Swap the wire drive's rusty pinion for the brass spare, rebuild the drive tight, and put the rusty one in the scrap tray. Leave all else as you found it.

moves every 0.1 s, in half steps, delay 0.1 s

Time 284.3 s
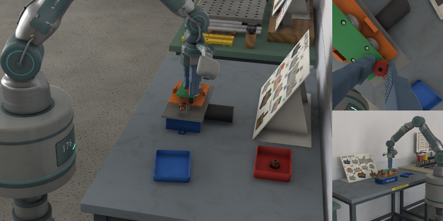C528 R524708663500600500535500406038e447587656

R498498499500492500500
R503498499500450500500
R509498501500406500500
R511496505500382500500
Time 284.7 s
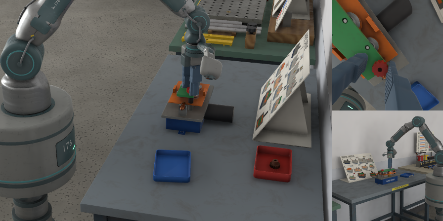C528 R525708663500600500555500417040e448588657

R510496511500376500500
R505496515501376498500
R499498516503376499500
R496498517502378501500
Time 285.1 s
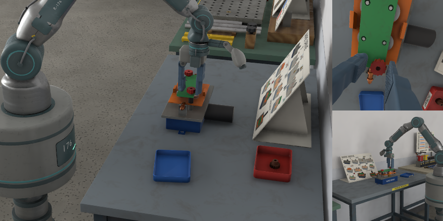C528 R527708665500600500599500490040e449589658

R494498517500378500500
R490496515501376498500
R485496512503376499500
R481496507502378501500
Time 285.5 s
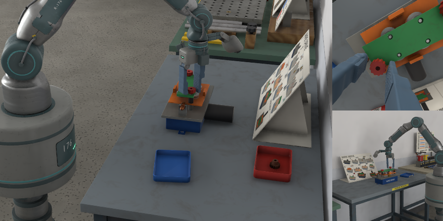C528 R526708669500600500570500571040e448588659

R482498505502378501500
R482496502502378501500
R479498499502376501500
R480496494500376500500
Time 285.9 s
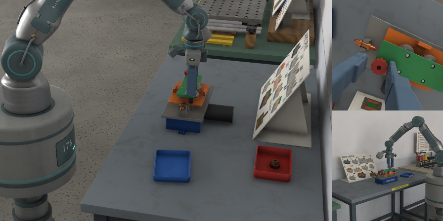C528 R522708670500600500478500598040e446587659

R480498490500378500500
R484496487500378500500
R486496484499378502500
R490498482499378502500
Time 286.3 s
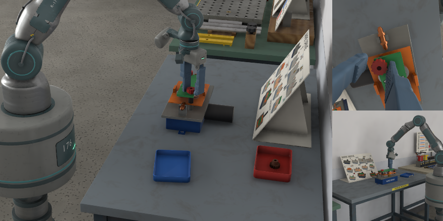C528 R520707668501600500416500554040e444585658

R493498481499376502500
R499498480500376500500
R502496482500378500500
R506498483499378502500
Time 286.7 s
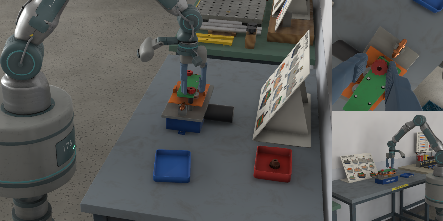C528 R519707665500600501405501469040e444585657

R509498487499376502500
R511498490500376500500
R514496497501386498460
R507496500499428497500
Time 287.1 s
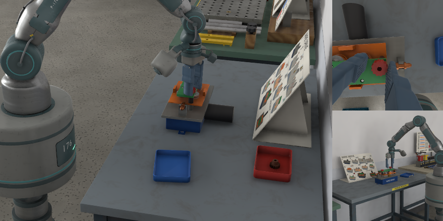C528 R522708662499600501464500407040e446586656

R502498501498472499500
hold
hold
hold
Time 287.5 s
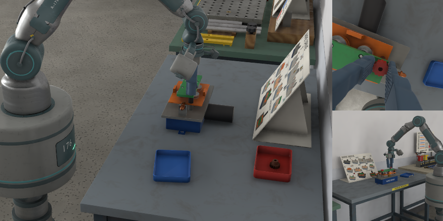C528 R522707663499600500486500401026e446587656

hold
hold
R492498502501550498500
R488498504501600498500
R486498507501624498500
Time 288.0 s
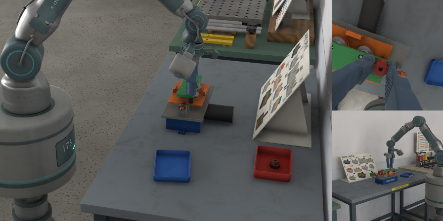C528 R522707663500600500463500407026e445586657

R489498510502622501500
R492498512502622501500
R494498513501622498500
R498498513501624498500
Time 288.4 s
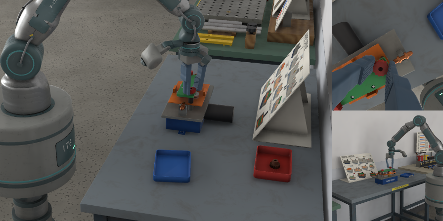C528 R520707665499600499405499470026e445586657

R501498513501624498500
R506498513501622498500
R507498512502622497500
R511498509502622497500
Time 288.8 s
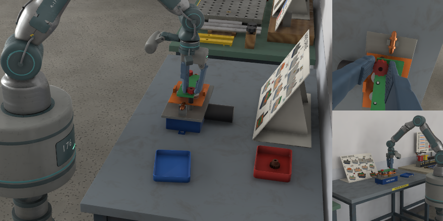C528 R520708668499600499417499555026e445586659

R513498506499624497500
R514498504499624497500
R514498500499622497500
R514498497498622496500
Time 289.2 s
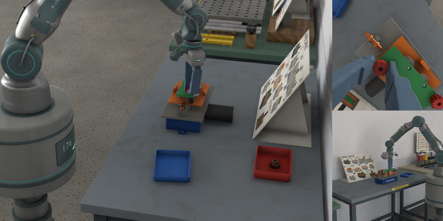C528 R523708669498600501502499600026e447587659

R514498493498622496500
R512498489497622498500
R510498488497622498500
R507498485497624498500
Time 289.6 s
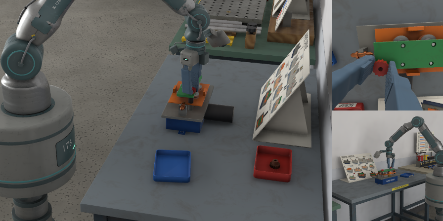C528 R525708668499600501571500570026e448588658

R504498483497624501500
R501498484497624501500
R496498483497622501500
R494498484497622501500
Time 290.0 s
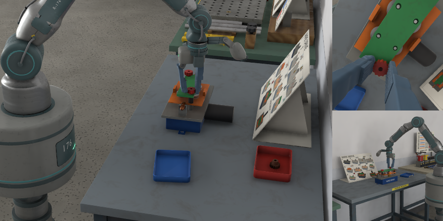C528 R526708666500600501599500489026e449588657

R491498485499622502500
R489498488499624502500
R488498490499616502513
R490498493499574502500
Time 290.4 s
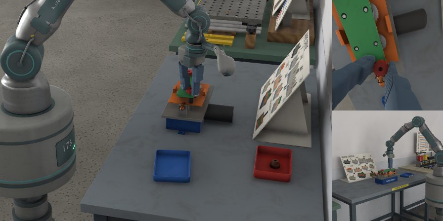C528 R525708663501600500554500416026e447587656

R495496497499528502500
hold
hold
R496498499
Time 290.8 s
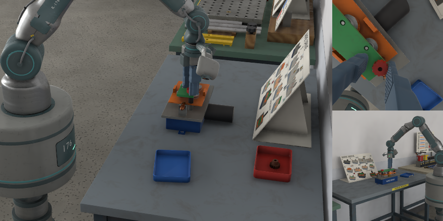C528 R524708663500600500534500406040e447587656

hold
hold
hold
R504498501500450500500
R512498500500402500500
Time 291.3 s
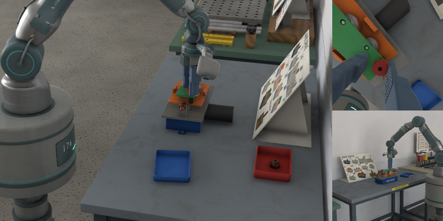C528 R524708663500600500545500411040e448587656

R513498506500378500500
R510496511502376501500
R505496515503376499500
R502498516501376498500
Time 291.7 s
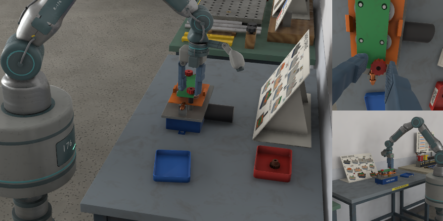C528 R527708665499600500599501490040e450589657

R496498517501378498500
R492498516500378500500
R489496514502378501500
R485496512502376501500
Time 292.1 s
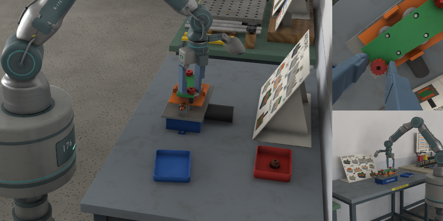C528 R526708669500600499578501562040e449589659

R483498508503376499500
R482498505503378499500
R482496502502378501500
R479496499500378500500
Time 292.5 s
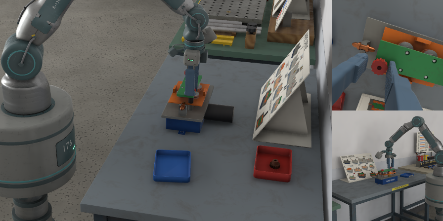C528 R523708670500600500501500600040e447587659

R480498494500376500500
R480498490502376501500
R484496487501378503500
R488496485499378502500
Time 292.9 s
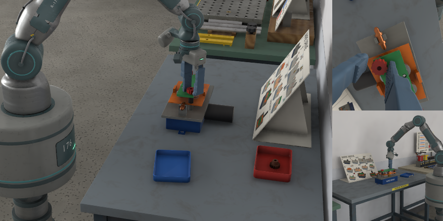C528 R520708668500600501423500563040e445586659

R489498483500378500500
R493498481500376500500
R499498480500376500500
R503498481499378502500
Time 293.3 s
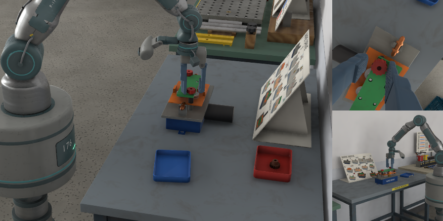C528 R519708665500600501405500469040e444585657

R506498483497378501500
R509496487498376499500
R510496492501376498500
R512498496500386500460
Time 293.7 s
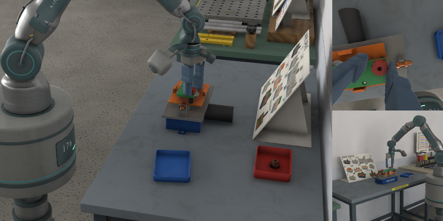C528 R521708663500600501454500411040e445586656

R510498499498428499500
R502498501498472499500
hold
hold
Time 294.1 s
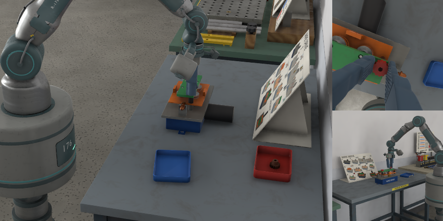C528 R523708663499600499486499401026e446587656

hold
R492498502501550498500
R488498504501598498500
R486498507501622498500
